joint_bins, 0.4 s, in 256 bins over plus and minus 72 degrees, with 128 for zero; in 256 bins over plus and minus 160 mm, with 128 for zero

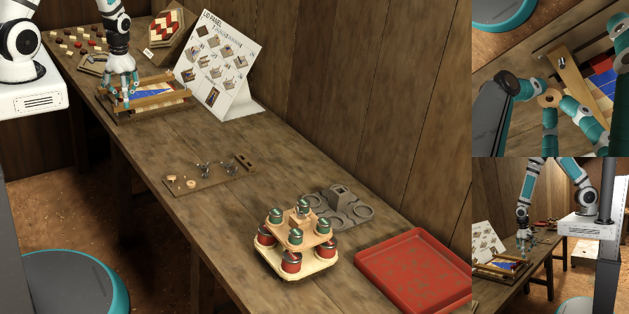R joints -28 28 131 -2 21 22, 401 181 919, 1 -1 -100, 99 13 0, 21, tips 0 -20 146, 89 -29 145, 11 14 146, -11 15 146, -90 -29 145. Torso joints 772. Base. Camera -96 -1494 1827, 41 72 -56, 88 -47 5

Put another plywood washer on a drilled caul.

104 135 111 128 139 157 10 128 128 128 128 128 128 128 128 128 128 128 128 128 128 128 128 128 128 128
